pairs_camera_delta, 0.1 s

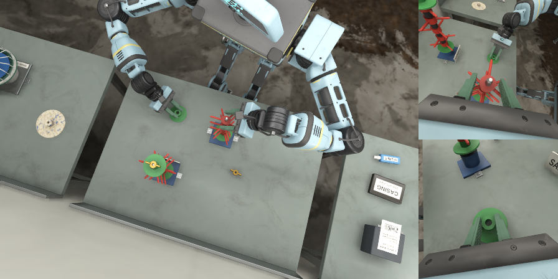R -143 -122 1188, 60 51 61, -53 83 -18, 28. L 61 -70 949, -67 -6 74, 29 -94 19, 49. Camera 1960, 0 -20 -98

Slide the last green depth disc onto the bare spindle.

R: position x=+1 y=-2 z=-8 rotation rx=+0.0 ry=-0.1 rz=+0.0 grip=-28 | L: position x=+5 y=+1 z=-6
